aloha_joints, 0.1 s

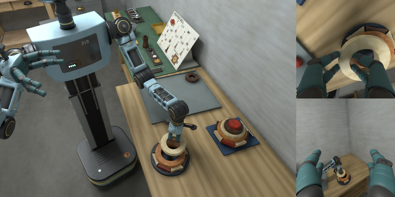R joints 36 36 17 143 -97 78 -72, 398 -154 607, 65 76 -7, 75 -65 -11, 112, tips 19 -66 131, 19 66 131, -19 66 131, -19 -66 131. L joints 34 5 -6 71 4 -108 133, 534 254 106, -7 7 -100, 64 -77 -10, 25, tips 18 20 130, 19 -21 130, -19 -20 131, -19 21 130. Torso joints 821. Base. Camera 957 -162 984, -59 36 -72, 54 84 -2
[0.590, 0.089, -0.104, 1.241, 0.070, -1.890, 2.318, 0.22, 0.018, 0.020, 0.130, 0.019, -0.021, 0.130, -0.019, -0.020, 0.131, -0.019, 0.021, 0.130, 0.634, 0.636, 0.292, 2.494, -1.686, 1.367, -1.257, 1.00, 0.019, -0.066, 0.131, 0.019, 0.066, 0.131, -0.019, 0.066, 0.131, -0.019, -0.066, 0.131, 0.821, 0.000, 0.000, 0.000]

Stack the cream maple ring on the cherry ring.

[0.635, 0.042, -0.128, 1.158, 0.046, -1.849, 2.352, 0.09, 0.019, 0.006, 0.125, 0.019, 0.002, 0.121, -0.019, 0.005, 0.120, -0.019, -0.004, 0.119, 0.634, 0.636, 0.292, 2.495, -1.685, 1.367, -1.257, 1.00, 0.019, -0.066, 0.131, 0.019, 0.066, 0.131, -0.019, 0.066, 0.131, -0.019, -0.066, 0.131, 0.821, 0.000, 0.000, 0.000]
